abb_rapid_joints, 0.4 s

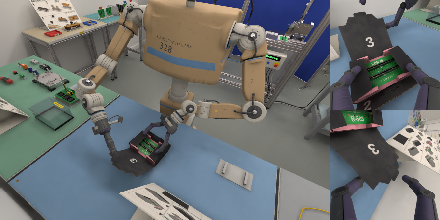R joints 43 12 -29 61 -52 -16 25, 562 -48 99, 44 72 -54, 27 46 84, 82, tips 0 -50 146, 0 48 147. L joints 34 28 -87 108 20 -49 135, 403 26 45, 68 -46 -57, -56 -83 1, 106, tips 0 58 146, 0 -64 144. Torso joints 583. Base. Camera 794 249 682, -66 -28 -69, -44 90 6
T_ROB_R: MoveAbsJ [43.0,12.1,-28.9,61.1,-52.3,-16.2,24.9], vmax, fine, tool0;
T_ROB_R: g_MoveTo 81.7;
T_ROB_R: Set_thumb [0.0,-49.9,146.0];
T_ROB_R: Set_index [0.0,48.4,146.6];
T_ROB_L: MoveAbsJ [33.8,27.6,-87.4,107.5,19.8,-49.2,134.6], vmax, fine, tool0;
T_ROB_L: g_MoveTo 106.0;
T_ROB_L: Set_thumb [0.0,58.2,145.8];
T_ROB_L: Set_index [0.0,-64.4,144.5];
Set_torso [582.7];
Set_base [0.0,0.0,0.0];

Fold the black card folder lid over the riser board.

T_ROB_R: MoveAbsJ [44.1,11.8,-29.1,61.5,-53.8,-18.1,26.7], vmax, fine, tool0;
T_ROB_R: g_MoveTo 79.6;
T_ROB_R: Set_thumb [0.0,-47.8,145.2];
T_ROB_R: Set_index [0.0,48.0,147.3];
T_ROB_L: MoveAbsJ [33.7,27.8,-87.2,106.0,16.9,-48.1,136.3], vmax, fine, tool0;
T_ROB_L: g_MoveTo 90.6;
T_ROB_L: Set_thumb [0.0,58.5,145.9];
T_ROB_L: Set_index [0.0,-58.2,146.4];
